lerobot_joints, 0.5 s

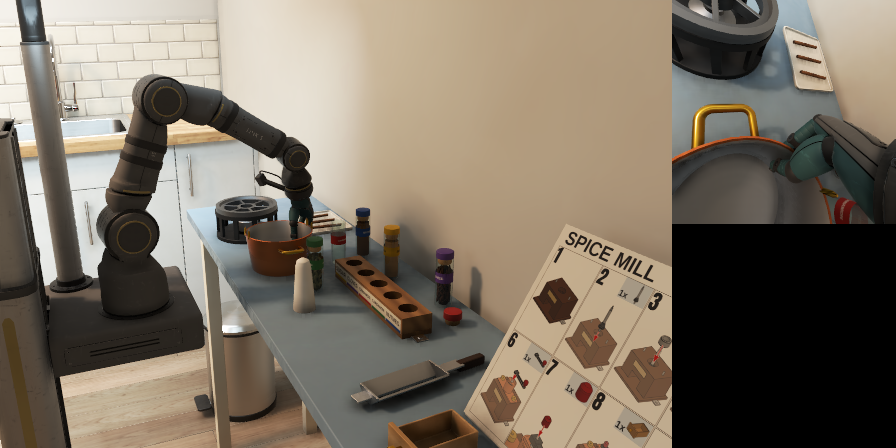R joints -7 12 1 111 10 45 -36, 436 82 38, -30 -23 -93, 73 57 -38, 0, tips 12 32 104, 18 40 105, 4 41 105. Torso joints 463. Base. Camera -19 -1265 547, 36 88 -31, 92 -38 -1
{"j1.pos": -7.3, "j2.pos": 12.1, "j3.pos": 1.3, "j4.pos": 110.9, "j5.pos": 10.2, "j6.pos": 44.6, "j7.pos": -35.8, "grip.pos": 0, "thumb_x.pos": 12.3, "thumb_y.pos": 31.5, "thumb_z.pos": 103.9, "index_x.pos": 17.6, "index_y.pos": 40.5, "index_z.pos": 104.9, "middle_x.pos": 3.8, "middle_y.pos": 41.3, "middle_z.pos": 105.0, "t1.pos": 463.0, "forward.pos": 0.0, "left.pos": 0.0, "turn_left.pos": 0.0}

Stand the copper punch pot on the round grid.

{"j1.pos": -10.7, "j2.pos": 8.2, "j3.pos": 0.9, "j4.pos": 105.7, "j5.pos": 5.7, "j6.pos": 52.8, "j7.pos": -22.2, "grip.pos": 0, "thumb_x.pos": 17.7, "thumb_y.pos": 66.8, "thumb_z.pos": 83.1, "index_x.pos": 14.9, "index_y.pos": 16.5, "index_z.pos": 90.4, "middle_x.pos": 4.4, "middle_y.pos": 27.1, "middle_z.pos": 96.2, "t1.pos": 463.1, "forward.pos": 0.0, "left.pos": -0.1, "turn_left.pos": 0.0}
